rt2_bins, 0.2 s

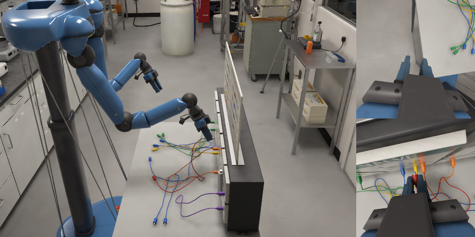R 630 -203 176, 42 -6 -91, -14 -99 0, 13. L 407 352 202, 45 -20 -87, -42 -91 -1, 28. Base. Camera 366 -1627 1094, 7 87 -49, 100 -9 -3

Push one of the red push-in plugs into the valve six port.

0 132 128 126 128 125 128 255 128 128 128 128 128 128 180 128 128 128
